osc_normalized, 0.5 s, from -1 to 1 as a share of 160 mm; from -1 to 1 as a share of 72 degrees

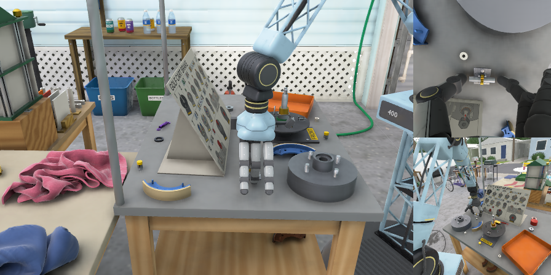R 676 -55 26, 0 0 -100, 43 90 0, 67, tips 0 -46 176, 30 125 157, 0 44 178, -30 122 159. Base. Camera 1135 708 555, -35 -83 -44, -92 39 -1

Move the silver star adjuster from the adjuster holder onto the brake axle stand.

[0.000, 0.000, 0.000, 0.000, 0.000, 0.000, 0.34, 0.000, 0.052, 0.000, 0.000, 0.000, 0.000, 0.000, -0.053, -0.001, 0.000, -0.004, 0.010, 0.000, 0.000, 0.000]
